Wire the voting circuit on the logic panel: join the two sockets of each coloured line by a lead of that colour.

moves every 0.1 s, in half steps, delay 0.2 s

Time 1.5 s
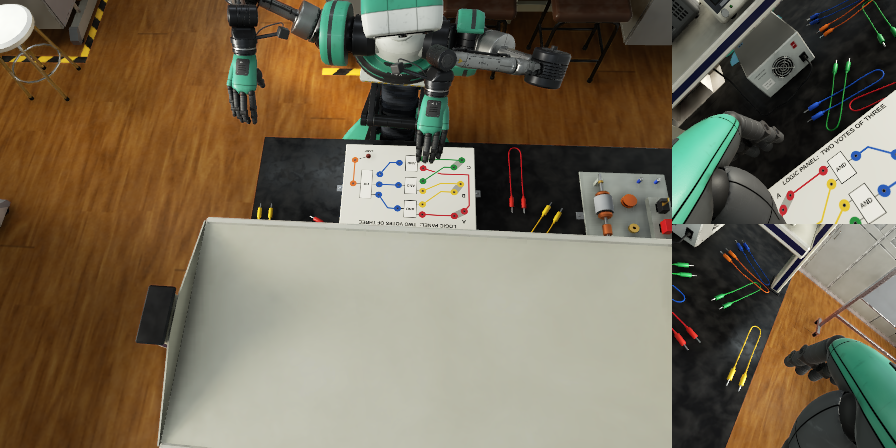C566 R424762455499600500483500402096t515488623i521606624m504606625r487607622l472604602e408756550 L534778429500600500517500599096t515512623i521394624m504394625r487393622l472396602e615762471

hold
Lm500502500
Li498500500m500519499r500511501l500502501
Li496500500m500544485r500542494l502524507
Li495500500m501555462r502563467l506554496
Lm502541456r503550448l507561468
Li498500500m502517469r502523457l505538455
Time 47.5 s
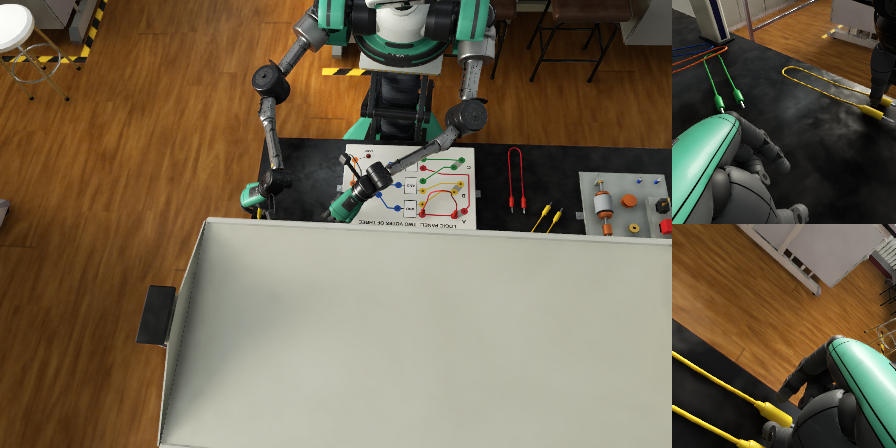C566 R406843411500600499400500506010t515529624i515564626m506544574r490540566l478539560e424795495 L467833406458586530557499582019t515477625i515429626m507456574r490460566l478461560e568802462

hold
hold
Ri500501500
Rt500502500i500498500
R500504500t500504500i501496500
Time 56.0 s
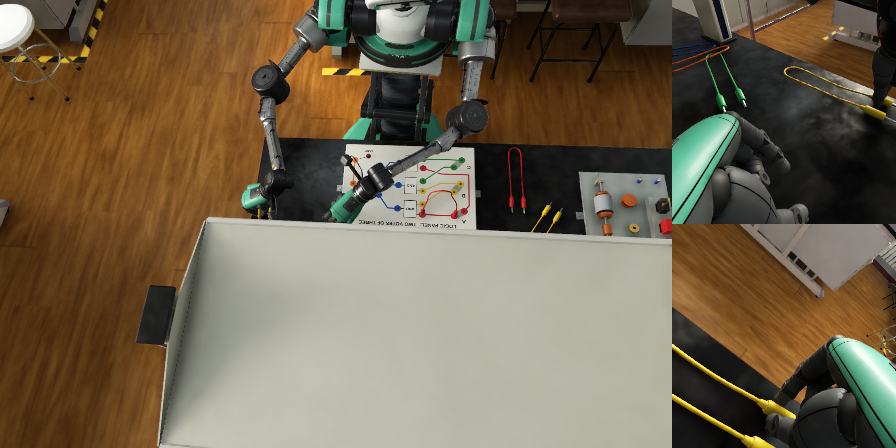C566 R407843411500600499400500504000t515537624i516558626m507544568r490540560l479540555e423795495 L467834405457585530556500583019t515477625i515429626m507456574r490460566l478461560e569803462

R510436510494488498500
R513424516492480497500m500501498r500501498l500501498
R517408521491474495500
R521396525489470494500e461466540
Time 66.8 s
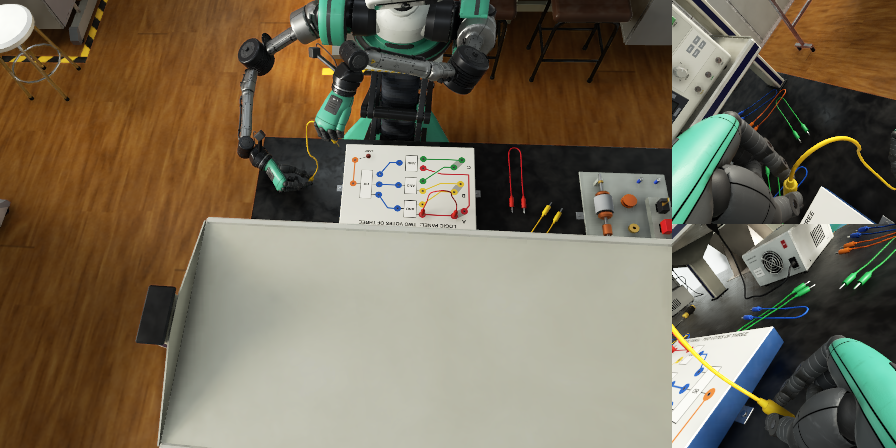C566 R447836434591541507508499400001t515537625i516559626m507545563r490543556l478541551e405812538 L474762426500600500556500583001t515465624i516443625m507455563r490458556l478459551e560753465

Rt500498500
Rt500494499i499505499m500500502r500499501l500499501
Rt500493499i499505499r500499502l501498503
Rm500499507r500498506l501498505
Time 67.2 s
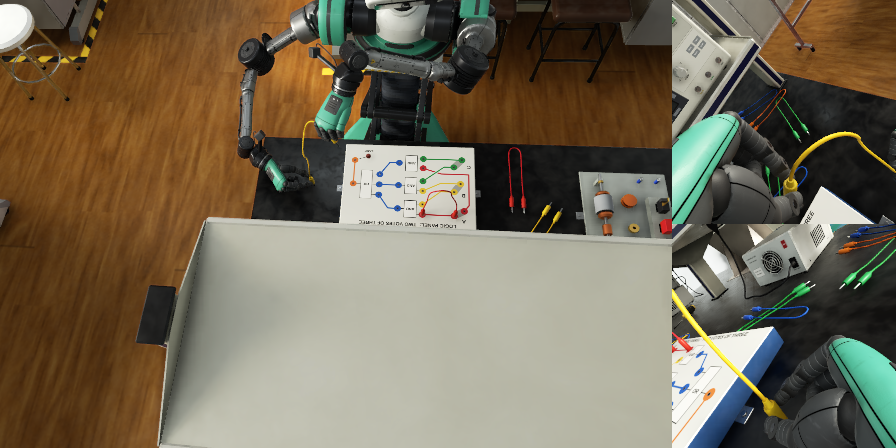C566 R447836434591541507508499400004t515534625i516561626m507545563r490543556l478541551e405812538 L474762426500600500556500583001t515465624i516443625m507455563r490458556l478459551e560753465

Rt500497500m500497506r500499504
R497498500m499499507r500499507
R484490498m499500505r500499505l500500502
R470482496500500503500r500499503
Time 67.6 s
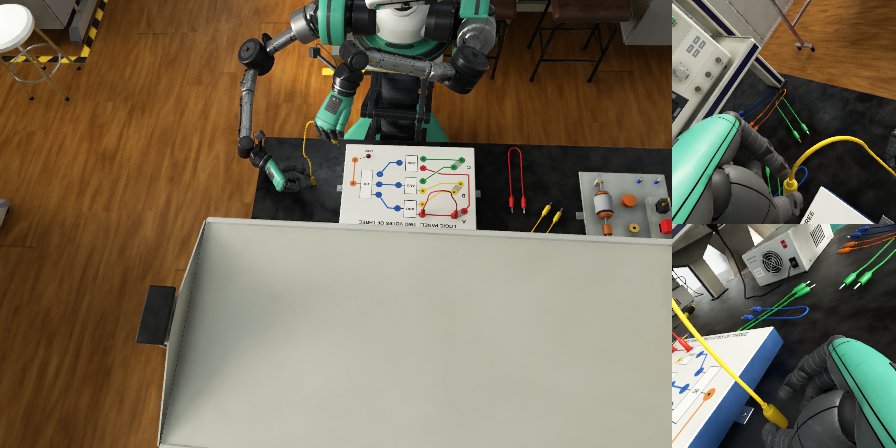C566 R447836435591541507508499400012t515528624i515566625m507543569r490541561l479539556e405812538 L474762426500600500556500583001t515465624i516443625m507455563r490458556l478459551e560753465

R470480499499502517500i500499500r500500502l500500502
R478484503500504533500m500500501
R486488504498506544500l501500502
R492490504498506547500t500497500i500503500
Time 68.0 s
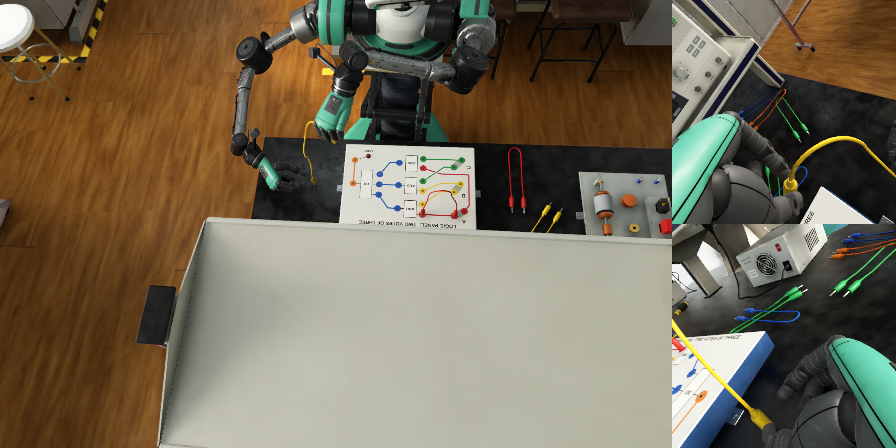C566 R442833434588548506507500400013t515527624i515566625m506543573r490540566l478539558e404809538 L474762425500600500556499583001t515465624i516443625m507455563r490458556l478459551e560753465

R495492503497506549500t500496500i500504500
R496492505498506547500
R496494505499506540500i500502500
R498494503499504530500
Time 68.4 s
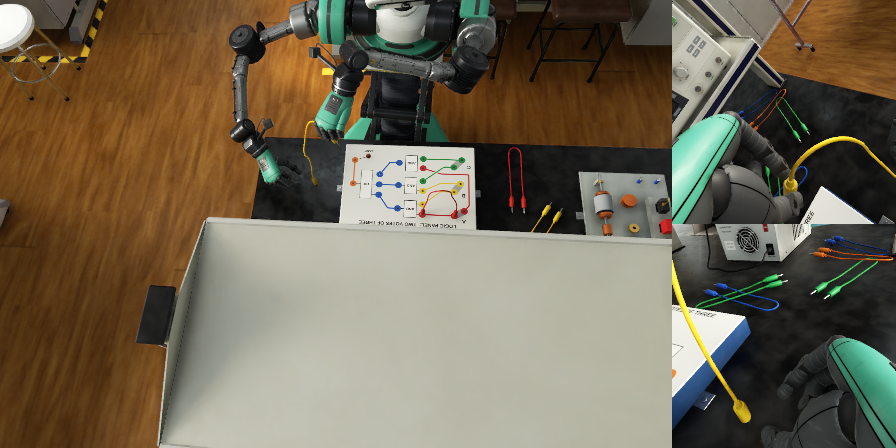C566 R439833435567574502502500400017t515525624i515569625m506543574r490540566l479539559e400800541 L474762426500600500556499583001t515465624i516443625m507455563r490458556l478459551e560753465

hold
R500500500499502504500
R500500500
R500500500500500500500
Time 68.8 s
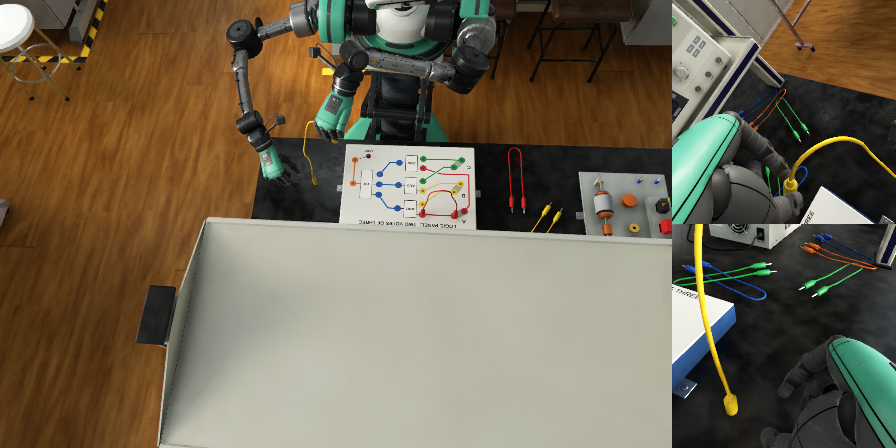C566 R438832435553585500500500400018t515524624i515570625m506543574r490540566l479539559e399795543 L474762426500600500556500583001t515465624i516443625m507455563r490458556l478459551e560753465

hold
hold
R507504501498500499500
R516512502498500496500
R526520503496500492500
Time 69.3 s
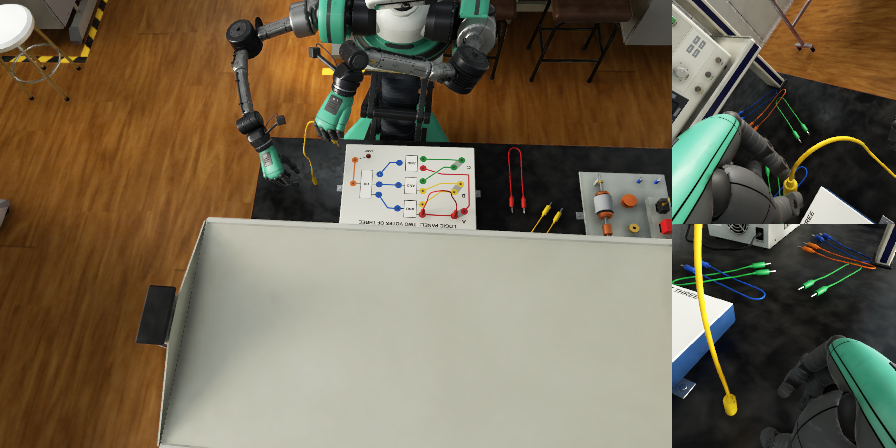C566 R438833435553585500499500400018t515524624i515570625m506543574r490540566l479539559e399795543 L474762426500600500556500583001t515465624i516443625m507455563r490458556l478459551e560753465

R534522502495500491500
R539516503495500493500
R539508503498500496500
R534502502
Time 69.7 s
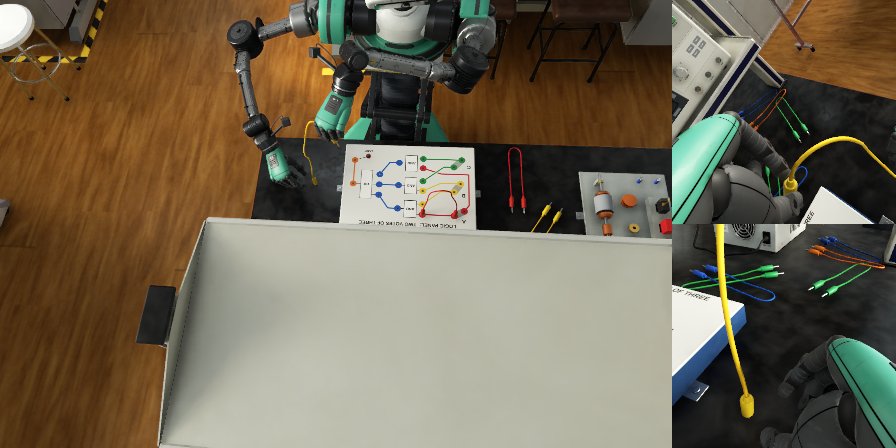C566 R444837435557582497499497400018t515524624i515570625m506543574r490540566l479539559e399797543 L474762426500600500556499583001t515465624i516443625m507455563r490458556l478459551e560753465

R528498499
R516498500
hold
hold
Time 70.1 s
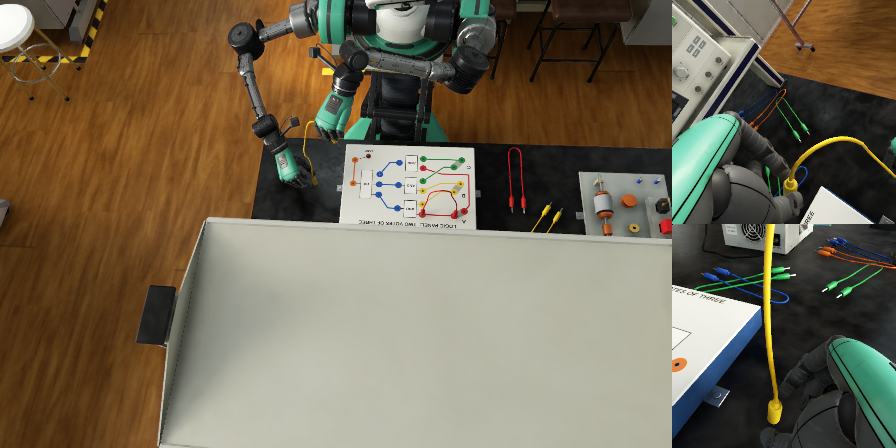C566 R451837435558581497499497400018t515524624i515570625m506543574r490540566l479539559e400798543 L474762426500600500556500583001t515465624i516443625m507455563r490458556l478459551e560753465

hold
R500498500t500505500i500495500
hold
R501498498i500495500
Rt500504500i500495500
Ri500495500
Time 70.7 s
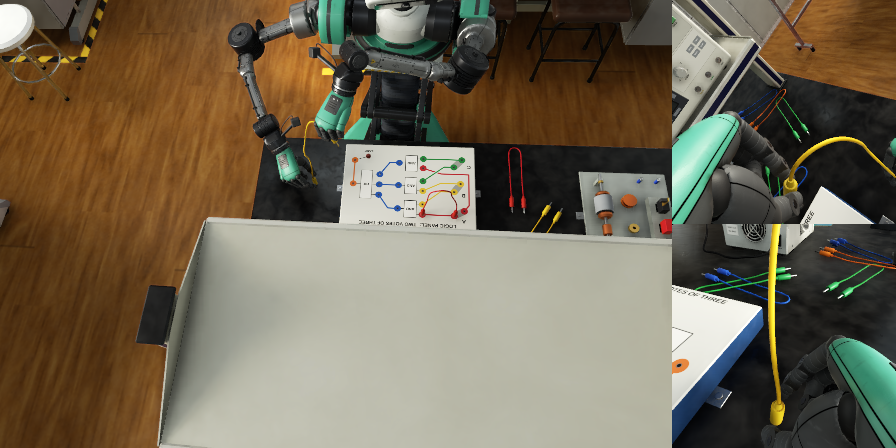C566 R451837435558581497499497400013t515527624i515567625m506543574r490540566l479539559e400799542 L474762426500600500556500583001t515465624i516443625m507455563r490458556l478459551e560753465

Rt500503500i500495500
Rt500504500i500495500
Rt500504500i501495500
Rt500504500i501494500
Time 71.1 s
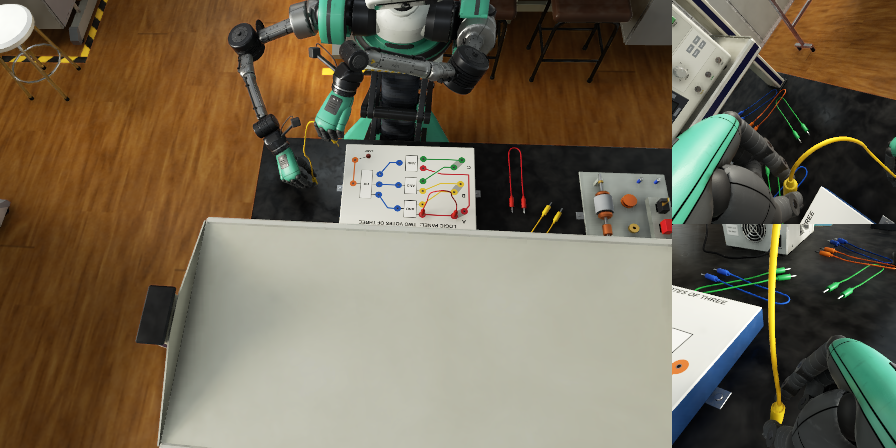C566 R451837435558581497499497400007t515531624i516561626m506543574r490540566l479539559e400799542 L474762426500600500556500583001t515465624i516443625m507455563r490458556l478459551e560753465

Rt500501500i500498500
Rt501507498i501492497m500500499r500500499l500500499
Rt501513495i502487494m500500497r500500497l500500497
Rt502517494i503484493l501500497
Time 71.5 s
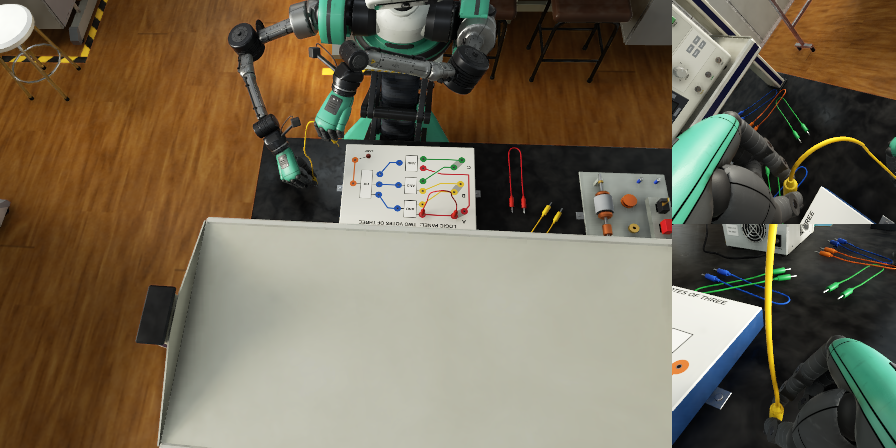C566 R451837435558581497499497400003t515533625i516558626m506543574r490540566l479539559e400799542 L474762426500600500556500583001t515465624i516443625m507455563r490458556l478459551e560753465

Rm500500497r500500497
Rt502517494i503484494m500500497r500500497l501501498
Rm500500497l500500498
Rm500500497r500500497l500500498e497492500
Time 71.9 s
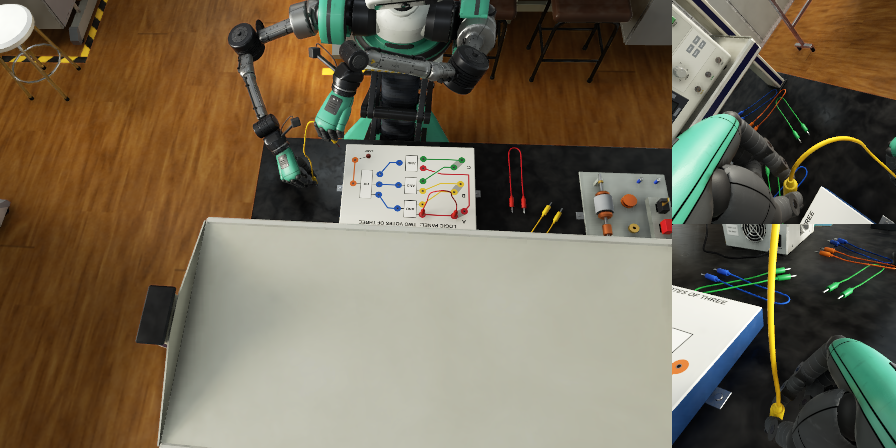C566 R451837435558581497499497400001t515534624i516556625m506543571r490540563l479539556e400799542 L474762426500600500556499583001t515465624i516443625m507455563r490458556l478459551e560753465

R502498501t502516495m500500497r500500497l500500498e496482499
Re494476498
R502498501500498500500m500500497r500501497l500501498e495476496
Re497478495
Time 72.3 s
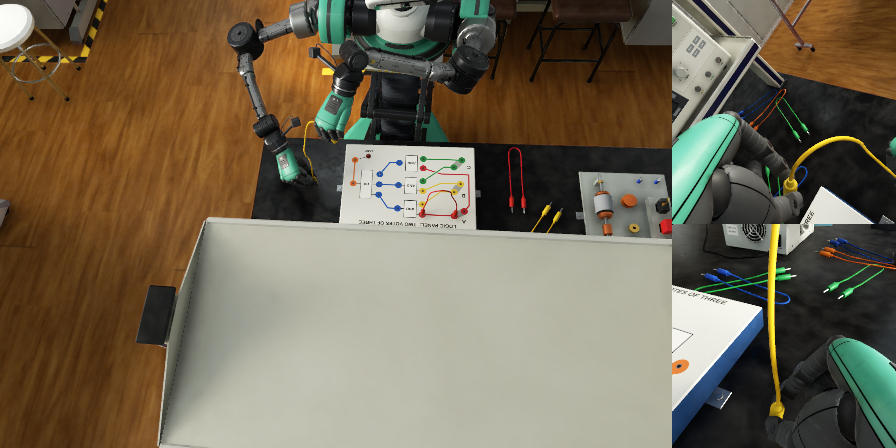C566 R451837435558581497499497400000t515535624i517557625m506544567r490540560l479539554e399797542 L474762426500600500556499583001t515465624i516443625m507455563r490458556l478459551e560754465

Re497478498
Rm500501498r500501499l500501499e497480498
hold
Re498490499
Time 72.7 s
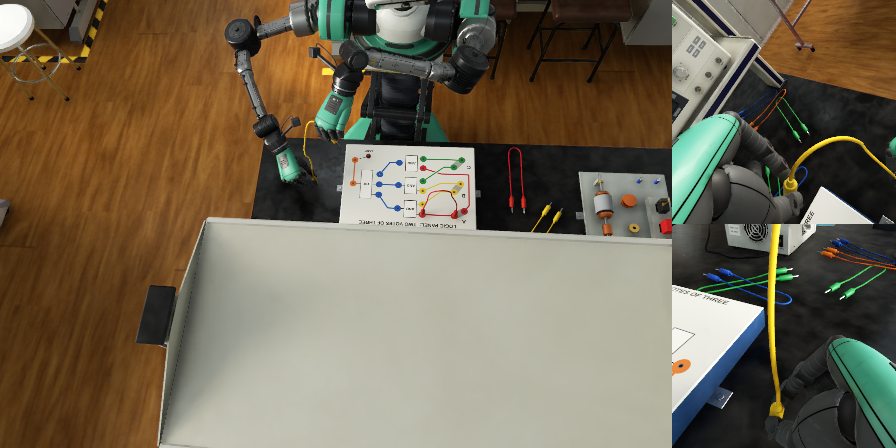C566 R451837435559581497500497400000t515535624i517557626m506544564r490541557l478540552e399792541 L474762426500600500556500583001t515465624i516443625m507455563r490458556l478459551e560753465

Rr499501499l500501500
hold
hold
R500488500 L516508500502500501500
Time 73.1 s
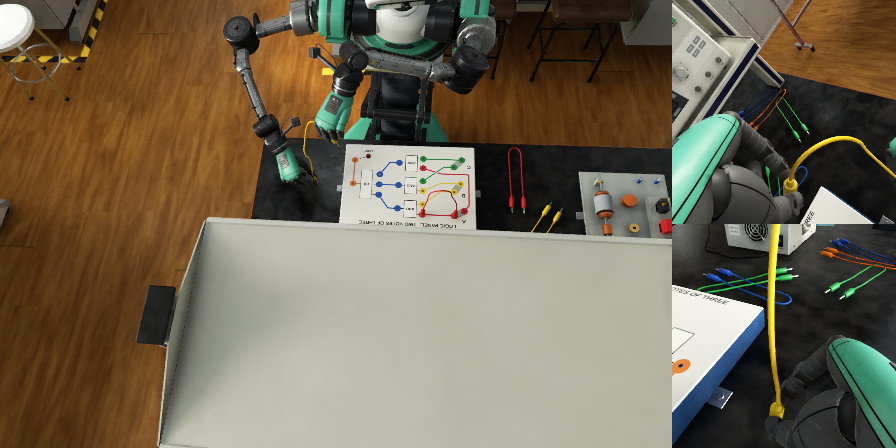C566 R451837435559581497500497400001t515535624i517557626m506545563r490542557l478541551e398790541 L474762426500600500556499583001t515465624i516443625m507455563r490458556l478459551e560753465

R501474498 L532518498503500505500
R510460497500502500500 L556530493507500511500
R522454497498506499500 L573540491509498512500
R545458495498510496500 L593550489510498516500
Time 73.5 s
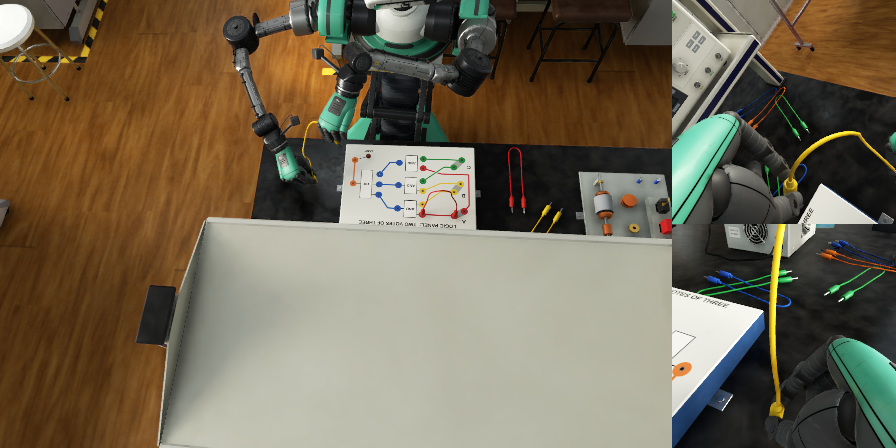C566 R451835435559581497500497400001t515535624i517557626m506545563r489542556l478542551e398789541 L477764426499600501556500583001t515465624i516443625m507455563r490458556l478459551e564756463

R570464492499514494500 L605556489512498517500
R587466490499516494500t503516494 L612562487514498518500
R591466488499516494500 L612562487514498518500e624570517
R592466486498518493500 L612564487514498518500e622564533
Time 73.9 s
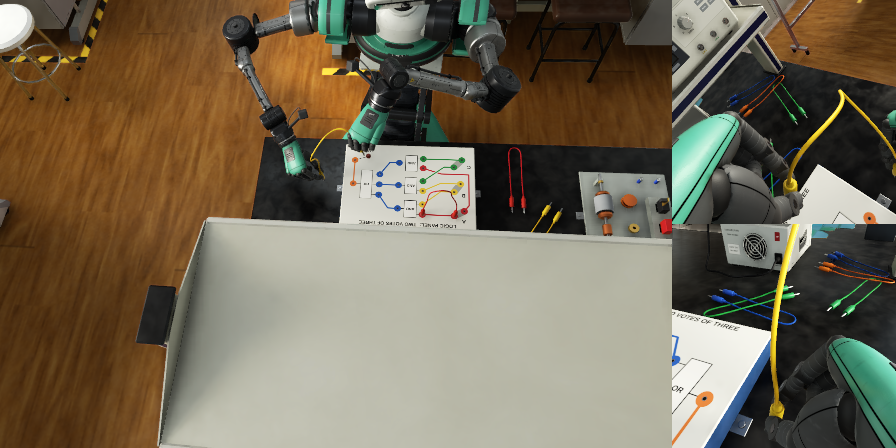C566 R460826434560579493493496400001t515535624i517557626m506545563r489542556l478542551e398789539 L494774424488599507555501584001t515465624i516443625m507455563r490458556l478459551e585769458

R594466487498518493500 L613562490514498518500
R593464489498518493500 L614562488514498518500
R593466489501518493500e531518425 L612564487514496518500
R594470490499520492500e539518421 L612564487512496520500
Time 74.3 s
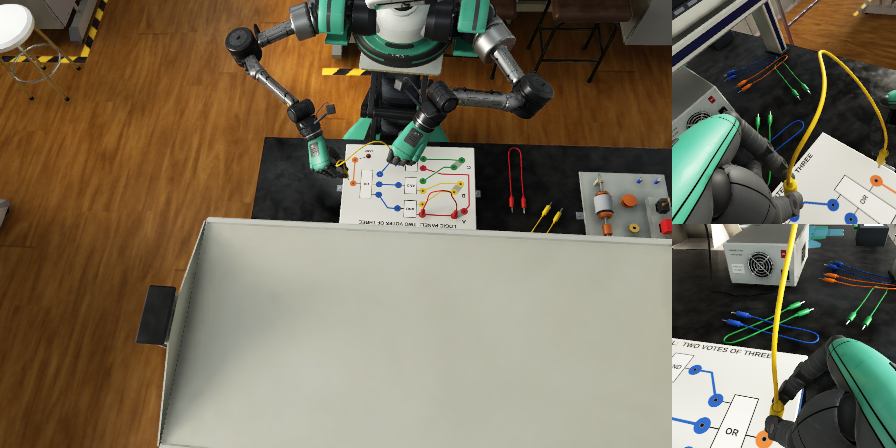C566 R479819431562577484481495402001t516535624i517557626m506545563r489542556l478542551e401792529 L517787422475596515553501585001t515465624i516443625m507455563r490458556l478459551e611783464

R597476493499522492500 L612564487511498519500
R598486498499526492500 L612562487511498519500
R596498504497530490500 L612564487514496518500e563500575
R592512509499530489500 L607562487512496517500
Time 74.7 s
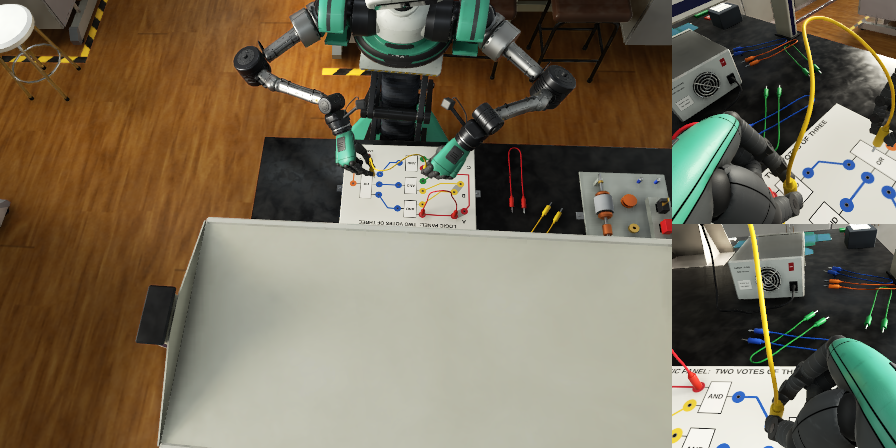C566 R499813428563573475467496406001t516535624i517557626m506545563r489542556l478542551e409796513 L540801419462590522551501586001t515465624i516443625m507455563r490458556l478459551e631792479

R585518511499528489500e577534438 L591556491509496515500
R569524513499520492500 L557558499507498511500
R552528515498514496500 L521558506505500507500
R534528514500508497500 L494552511
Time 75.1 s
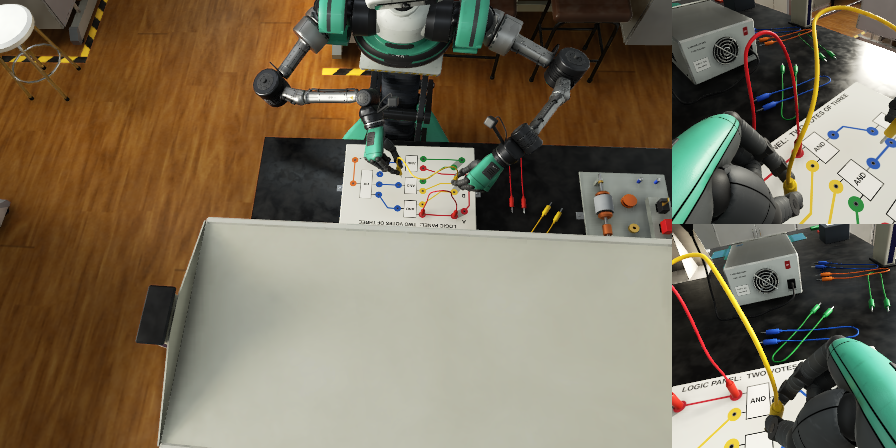C566 R518815429562568462448499414001t516535624i517557626m506545563r489542556l478542551e424804498 L562814417451582528550500587001t515465624i516443625m507455563r490458556l478459551e642792494

R523520510t504515495 L487538510
R512510504500502500500 L489520507
hold
hold
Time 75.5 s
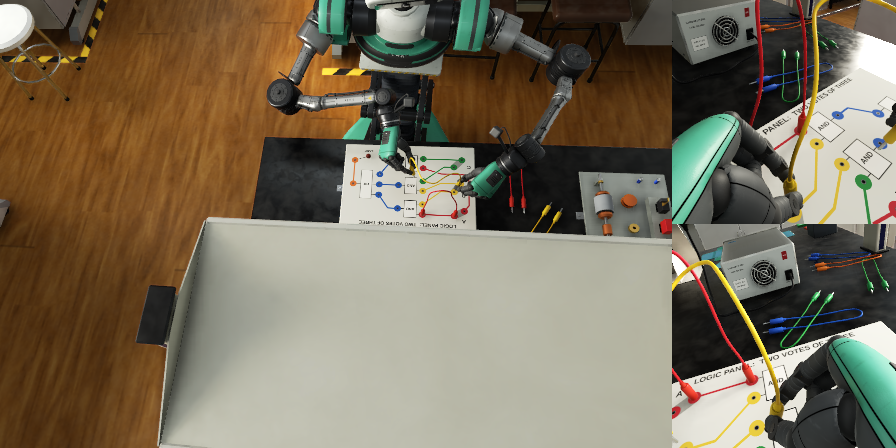C566 R527820431561566457443500418001t516535624i517557626m506545563r489542556l478542551e432809494 L563824419448580530550499587001t515465624i516443625m507455563r490458556l478459551e643793497

hold
hold
hold
Rt501516495
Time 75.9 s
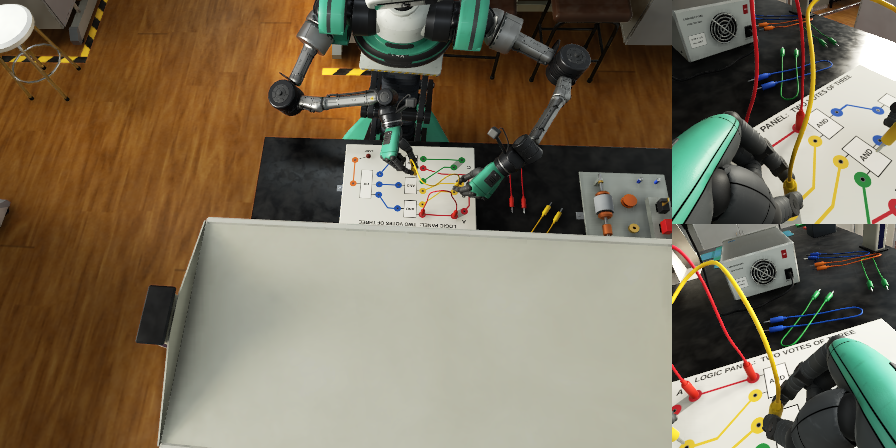C566 R527820431561567456442499418001t518535624i517557626m506545563r489542556l478542551e433809493 L563825419449580530550499587001t515465624i516443625m507455563r490458556l478459551e643793497

L499500502498500499500
L499502502495500496500
L500504503495498493500
L499506504496498492500
L499504504496500492500
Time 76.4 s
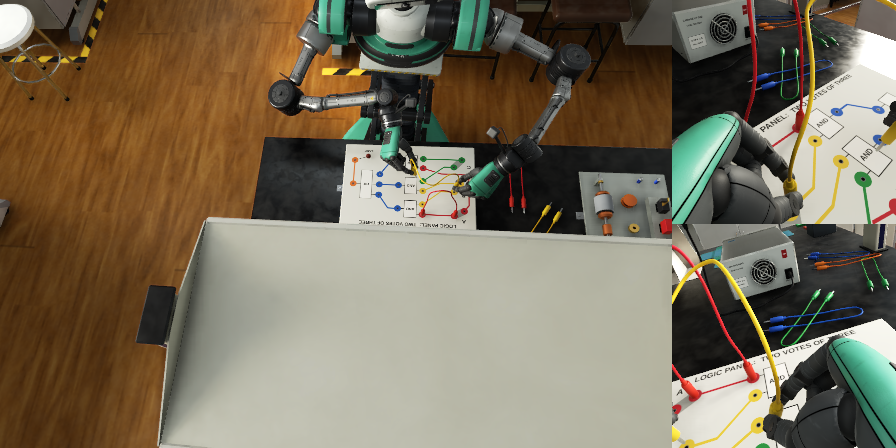C566 R527820431561567456442499418001t517535624i517557626m506545563r489542556l478542551e433809493 L562825419449581529550500587001t515465624i516443625m507455563r490458556l478459551e643793497

L499504502
L500504500
L500506500498500499500
L500506500
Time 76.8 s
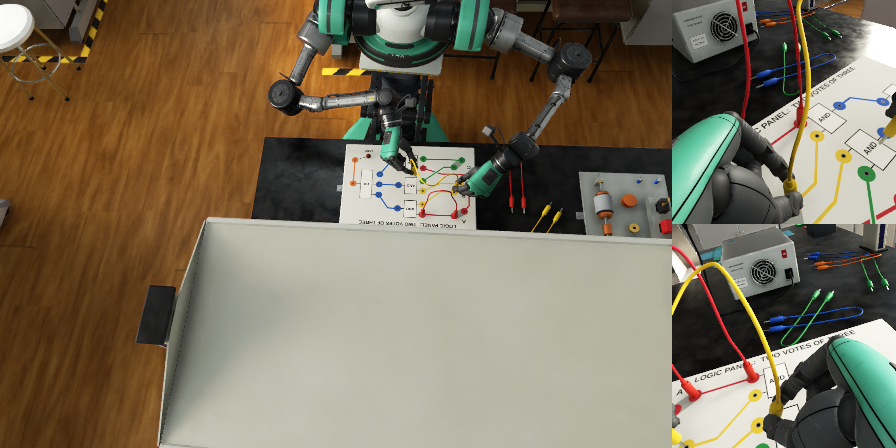C566 R527820431561567456442499418001t517535624i517557626m506545563r489542556l478542551e433809493 L562826420453584526549500587001t515465624i516443625m507455563r490458556l478459551e644793498

L500506500
L500506500
L500506500
L499506502
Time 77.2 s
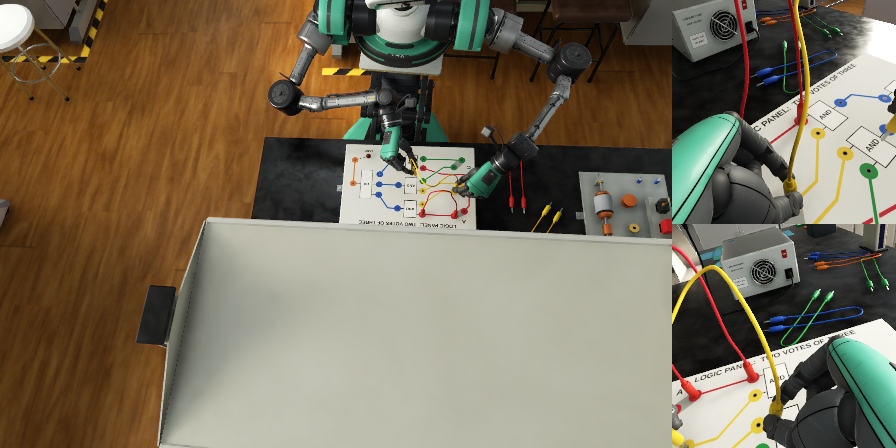C566 R527820431561567456442499418001t517535624i517557626m506545563r489542556l478542551e433809493 L562828420454585526549500587001t515465624i516443625m507455563r490458556l478459551e644793498

L499506502
Rt500515495i502483493 L502506501
L502506501
hold
